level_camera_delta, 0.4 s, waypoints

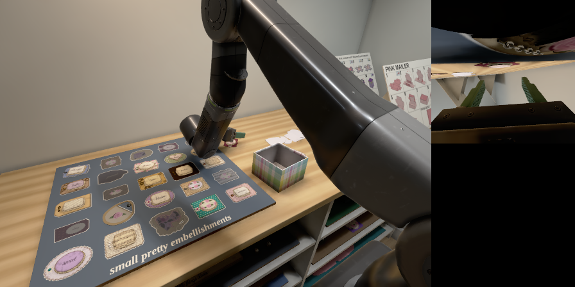R 68 364 738, 62 39 69, -74 0 67, 73. Base. Camera 403, -1 49 87, 100 1 0

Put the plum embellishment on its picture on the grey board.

R496494493458495535495 B500500500
